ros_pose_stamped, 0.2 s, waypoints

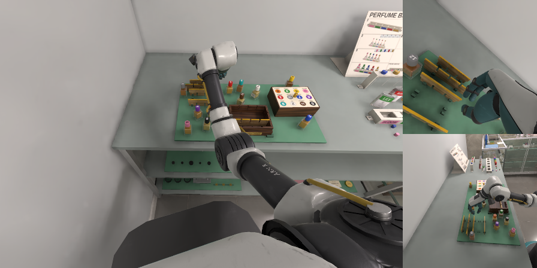R 655 -253 88, -1 0 -100, 97 -26 -1, 13, tips 15 33 124, 24 60 125, 6 61 125, -10 40 66, -21 39 60. Base. Camera 81 -23 579, 55 -16 -82, -28 -96 1
pose: {position: {x: 0.6554, y: -0.2530, z: 0.0877}, orientation: {x: -0.794, y: -0.609, z: 0.006, w: 0.003}}
gripper: {position: 0.0125}
thumb: {thumb_x: 0.0149, thumb_y: 0.0328, thumb_z: 0.1245}
index: {index_x: 0.0236, index_y: 0.0599, index_z: 0.1252}
middle: {middle_x: 0.0060, middle_y: 0.0606, middle_z: 0.1255}
ring: {ring_x: -0.0096, ring_y: 0.0403, ring_z: 0.0660}
little: {little_x: -0.0213, little_y: 0.0394, little_z: 0.0597}
base: {forward: 0.0000, left: 0.0000, turn_left: 0.000}

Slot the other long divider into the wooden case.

pose: {position: {x: 0.6961, y: -0.2345, z: 0.0735}, orientation: {x: -0.798, y: -0.602, z: 0.003, w: 0.001}}
thumb: {thumb_x: 0.0151, thumb_y: 0.0328, thumb_z: 0.1245}
middle: {middle_x: 0.0059, middle_y: 0.0601, middle_z: 0.1254}
ring: {ring_x: -0.0097, ring_y: 0.0403, ring_z: 0.0661}
little: {little_x: -0.0211, little_y: 0.0394, little_z: 0.0598}
base: {forward: 0.0001, left: 0.0000, turn_left: 0.001}
